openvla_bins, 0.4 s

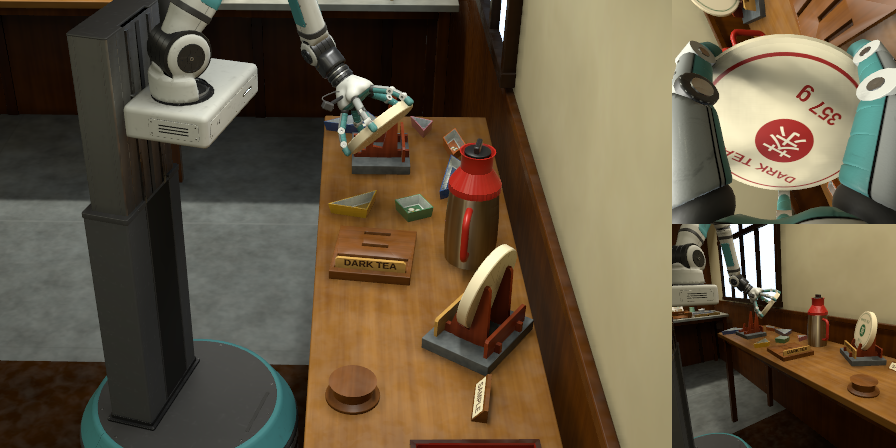R 112 -234 2513, 62 79 -4, 21 -11 97, 158, tips 0 -100 139, 97 -32 138, 60 82 138, -59 82 138, -96 -31 138. Base. Camera 2203, 0 -85 -53

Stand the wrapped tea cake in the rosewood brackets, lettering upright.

132 79 208 163 146 70 255 128 128 128 128 128 128 128 128 128 128 128 128 128 128 128 128 128 128
